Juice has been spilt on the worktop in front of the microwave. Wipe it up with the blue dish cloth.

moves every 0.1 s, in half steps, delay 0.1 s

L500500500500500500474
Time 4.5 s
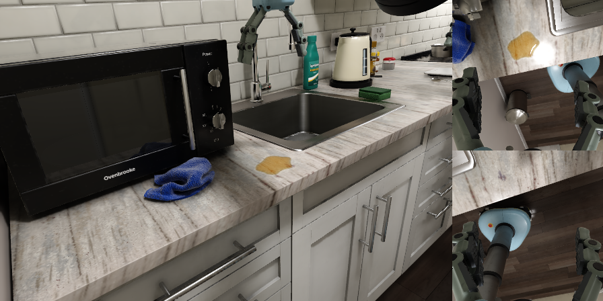C523 R680529486500600500594500534104e705498415 L524519406501600500594500534104e547487335

L493506495502498500500
L481514489504496503500
R500498498 L461532478508492503500
L442548469509490505500
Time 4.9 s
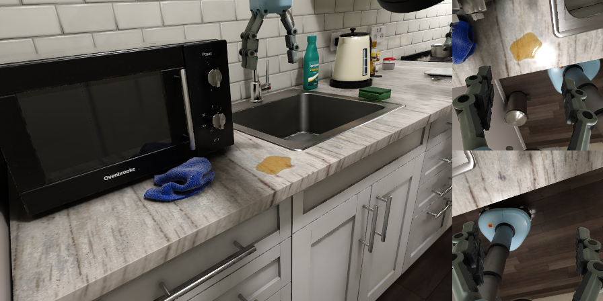C523 R680529486500600500594500534104e705498415 L520523404499600502593500536078e545486330

L427560461511488506500
L420566457513488506500
L416568455513486508500
L414568454513486508500
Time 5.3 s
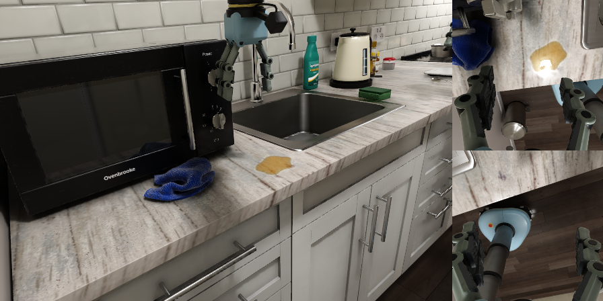C523 R680529485500600500594500534104e705498415 L504536396495599510590500544078e541481318

L414568454513488508500
L414568454513488508500
L418568455511486508500
L421564458511486508500
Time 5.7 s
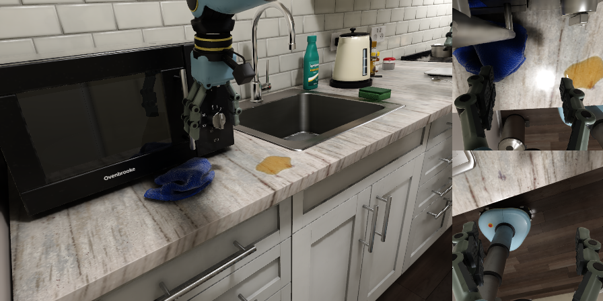C523 R680529485500600500594500534104e705498415 L487550387489598517585500552078e541479315

L434554466511488508500
L451538474509490507500
L472520484505494505500
L489508492
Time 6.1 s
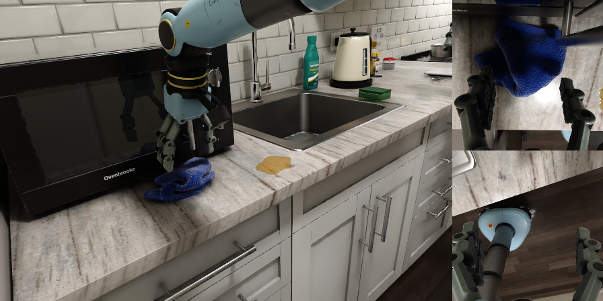C523 R680529486500600500594500534104e705498415 L477559381485596522582500558078e541480316

hold
hold
L500500500
L499512504
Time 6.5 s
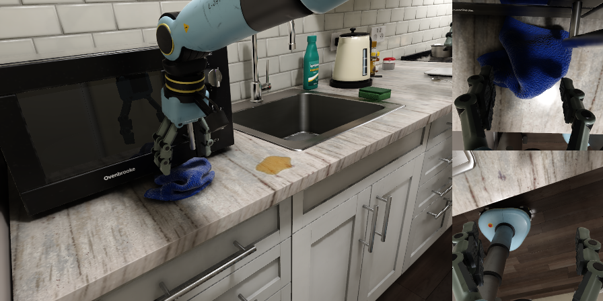C523 R680529486500600500594500534104e705498415 L476559381484596522582500558078e541480317

L497524506
L495534509
L493538509
L493534509
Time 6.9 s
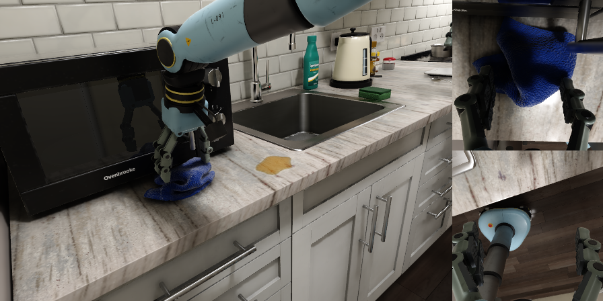C523 R680529486500600500594500534104e705498415 L475565383484596522582500558078e543483323

L495528505
L495522503
L497520504500500500490
L499512504500500500490
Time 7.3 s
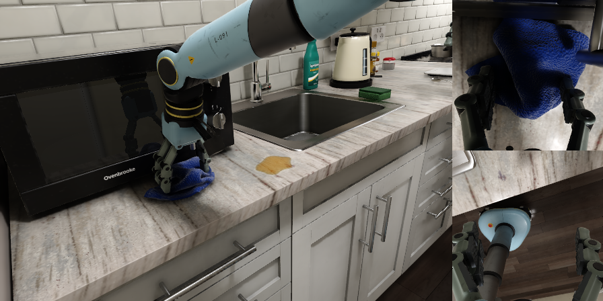C523 R680529485500600500594500534104e705498415 L474571384485596522582500558078e544484330

L502504502500498502490
L502502500500498502490
L502502498500500500490
L502502498500500500490
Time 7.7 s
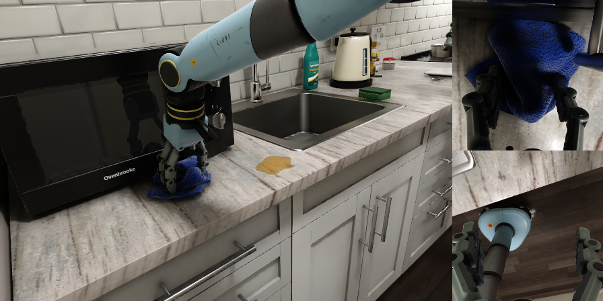C523 R680529485500600500594500534104e705498415 L475571385485596523582499558056e544485330

L502502498500500502490
L502502498500500502490
L502502498498500500490
L502504498498500500490
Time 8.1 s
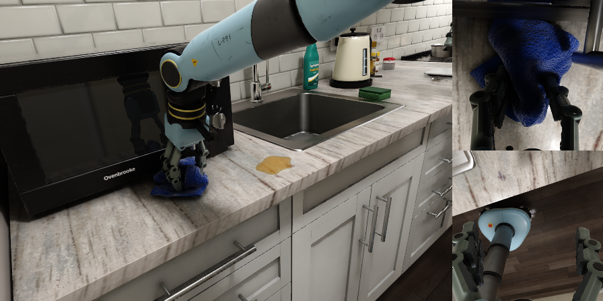C523 R680529485500600500594500534104e705498415 L476570385485596523581499558037e544485329

L502504498498500502490
L502502498500500502490
L502502498500500500490
L500502498500500500490
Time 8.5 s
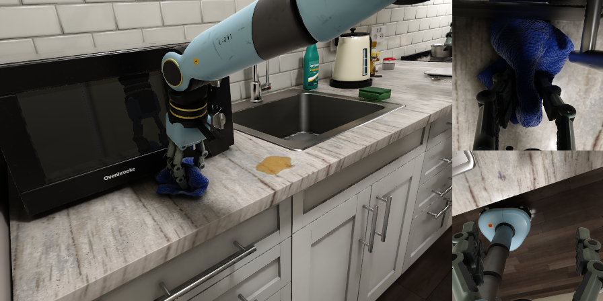C523 R680529485500600500594500534104e705498415 L476570385484596523582500558019e544485328

L500502498498500500490
L500502498498500500493
L500502498500500500494
L500502498500500500495
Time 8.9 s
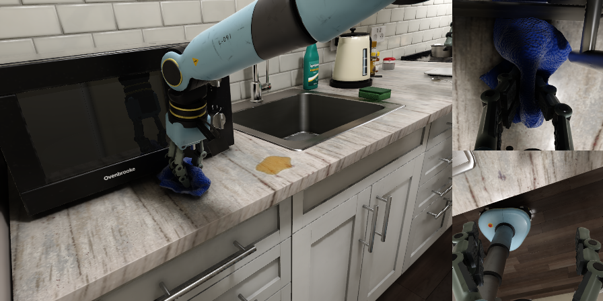C523 R680529486500600500594500534104e705498415 L476570385484596523582500558010e544485329

L500502498500498500495
hold
hold
hold
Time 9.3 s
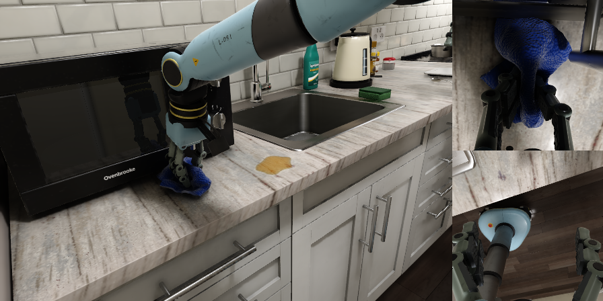C523 R680529486500600500594500534104e705498415 L476570385484596523581500558009e544485328

L502502498
L520504503
L542504506
L569506515500500500500
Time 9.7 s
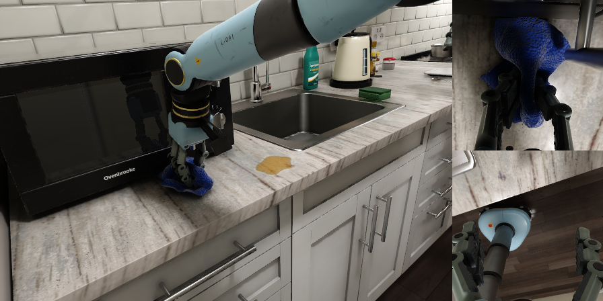C523 R680529486500600500594500534104e705498415 L479570386484596523581500558009e546486325

L586506521
L590506532
L585506539
L580506547
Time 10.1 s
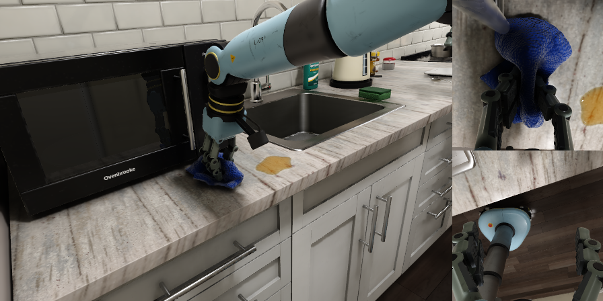C523 R680528485500600500594500534104e705498415 L496571392483596523581501558009e551491319

L579506551
L579506551
L577504550
L577504550
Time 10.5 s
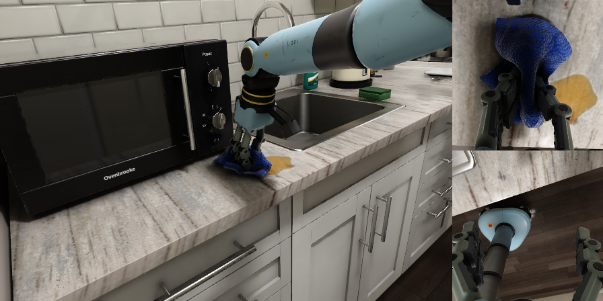C523 R680529485500600500594500534104e705498415 L511571402483596523581500558009e559498322

L577506550
L577506552
L576504548
L569504525
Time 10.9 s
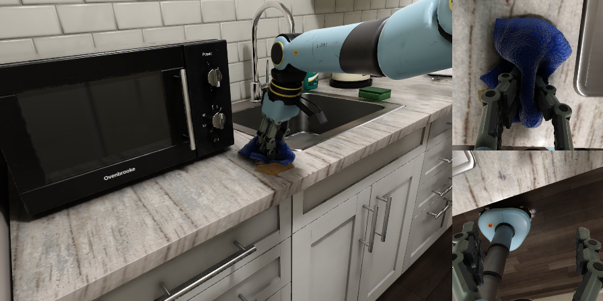C523 R680529485500600500594500534104e705498415 L527570413484596523581500558009e569504328

L555504500
L525506471
L491506454
L458506443
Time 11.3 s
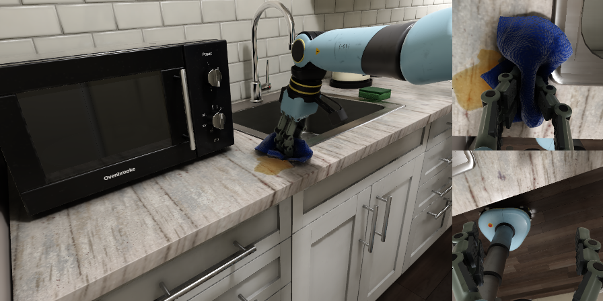C523 R681529486500600500594500534104e705498415 L531571409484596523581500558009e571505323

L436504442
L426504442
L426506444
L432504453
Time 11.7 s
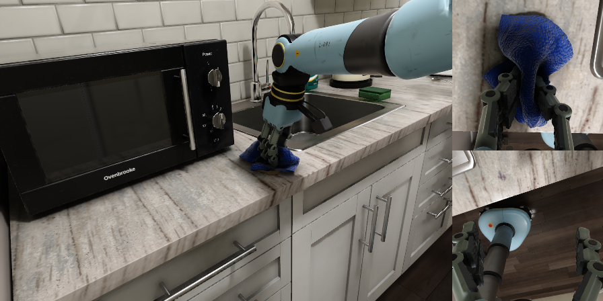C523 R680529486500600500594500534104e705498415 L518571399484596523582499558009e561498316

L440504467
L464504497
L492504523
L532504543
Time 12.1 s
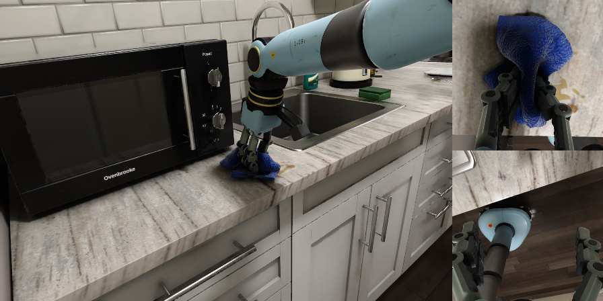C523 R680528485500600500594500534104e705498415 L511571398484596523581500558009e558496317

L559504550
L575504550
L580504549
L576504544
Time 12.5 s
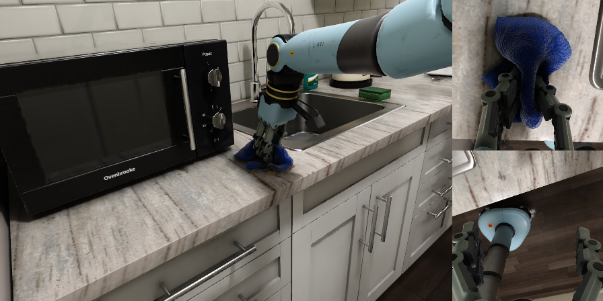C523 R680528485500600500594500534104e705498415 L525571408484596523582500558009e566502323

L572504533
L556504503
L537506471
L499506451
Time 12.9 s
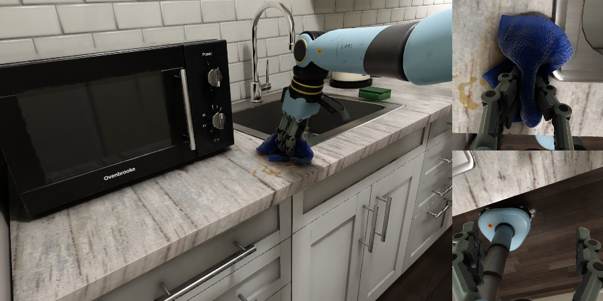C523 R680529486500600500594500534104e705498415 L534571409483596523581500558009e573506322

L464504444
L438504442
L428506442
L424504444
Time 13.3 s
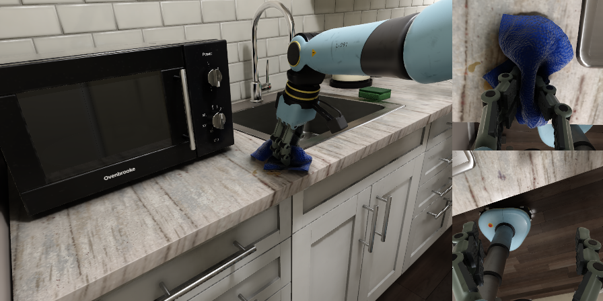C523 R680529486500600500594500534104e705498415 L523571397484596523582499558009e564500314

L424504444
L416504451
L409504458
L404502467
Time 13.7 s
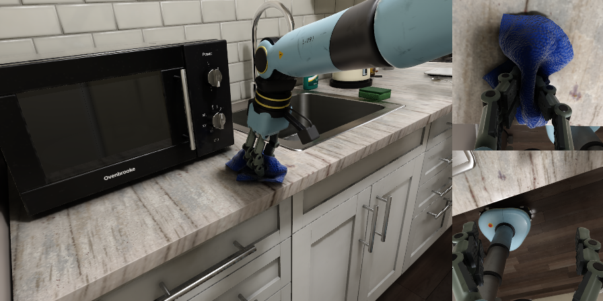C523 R680528485500600500594500534104e705498415 L509571389485596523582499558009e555492310

L401502471
L399500474
L403500475
L418500479
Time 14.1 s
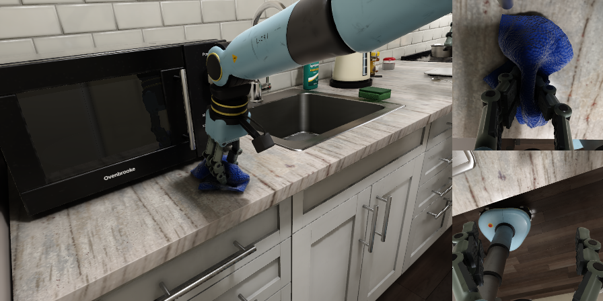C523 R680529485500600500594500534104e705498415 L489570384485596523582499558009e548487316

L442500485
L469500491
hold
hold
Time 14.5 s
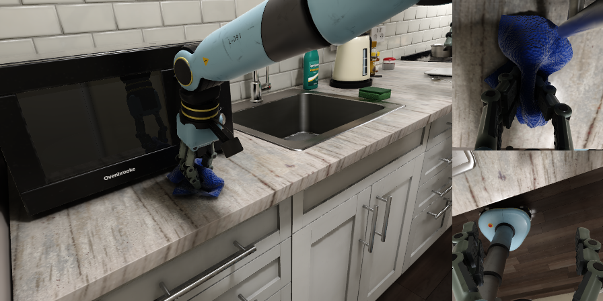C523 R680529486500600500594500534104e705498415 L481570382484596523581500558009e546486320

hold
L500498498500500500540
L500494498500500500540
L500490500500500500540
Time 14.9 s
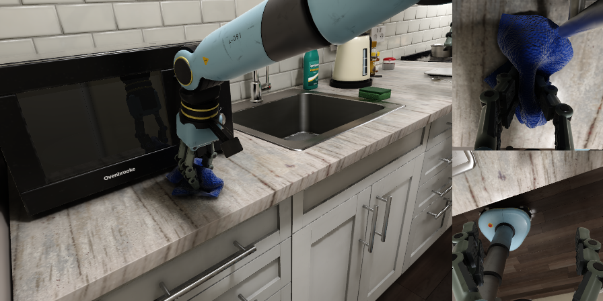C523 R680529486500600500594500534104e705498415 L481570382484596523581500558021e545486320

L502486500500500500540
L502478500500500500540
L500468500500500500540
L501450496500500500540
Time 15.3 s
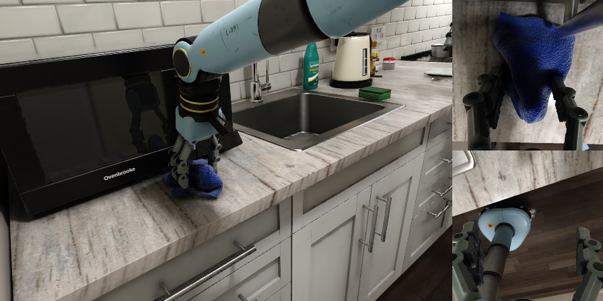C523 R680529486500600500594500534104e705498415 L481566382484596523581500558074e544484317

L503432492500500500530
L513426484
L520432477
L520448477
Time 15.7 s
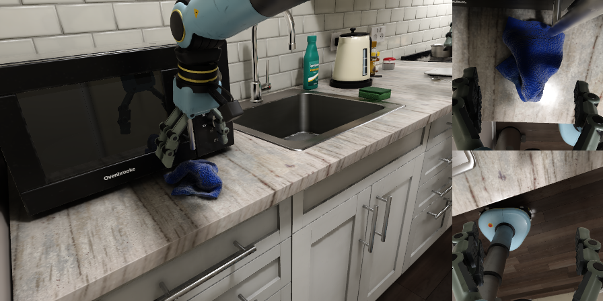C523 R680529486500600500594500534104e705498415 L483552379483596523581500558104e539473306

L515466484
L507484491
L503494496
hold
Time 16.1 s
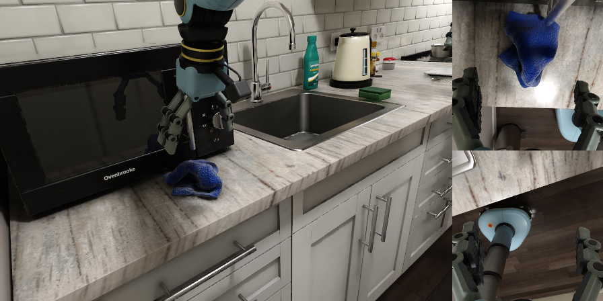C523 R680529486500600500594500534104e705498415 L485547377484596523581500558104e536466302

hold
hold
hold
hold
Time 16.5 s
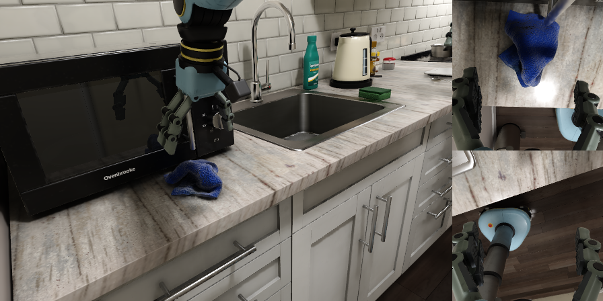C523 R680529486500600500594500534104e705498415 L485547377484596523581500558104e536466302

hold
hold
hold
hold
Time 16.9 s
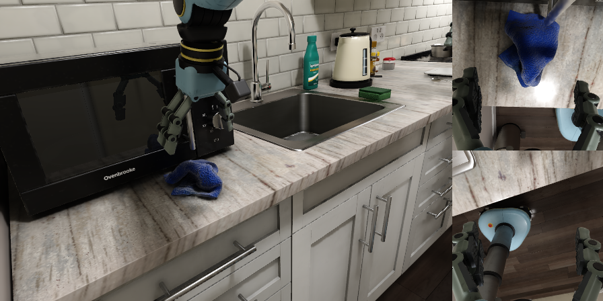C523 R680529486500600500594500534104e705498415 L485547377484596523581500558104e536466302

hold
hold
hold
hold
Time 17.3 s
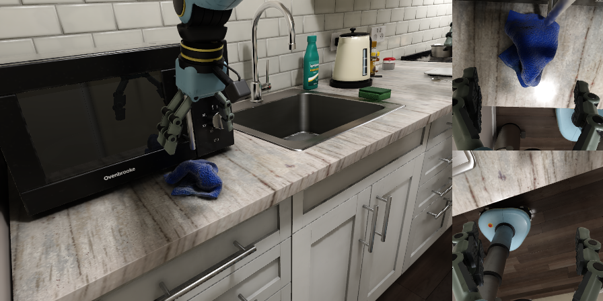C523 R680529486500600500594500534104e705498415 L485547377484596523581500558104e536466302

hold
hold
hold
hold
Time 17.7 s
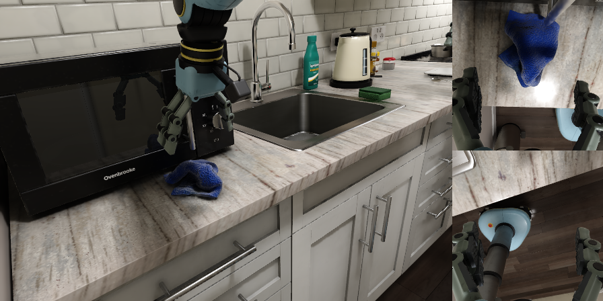C523 R680529486500600500594500534104e705498415 L485547377484596523581500558104e536466302

done
